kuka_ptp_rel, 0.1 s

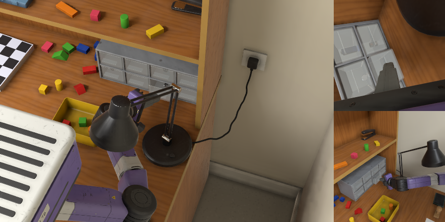R joints 72 65 -102 111 3 -67 -12, 937 -192 52, 82 -32 -48, -45 17 -88, 0. Torso joints 288. Camera -154 -639 1605, 55 20 -81, 34 -94 -1

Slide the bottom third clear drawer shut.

PTP_REL {A1 -0.96, A2 0.04, A3 0.54, A4 -1.25, A5 0.28, A6 0.40, A7 -0.10}
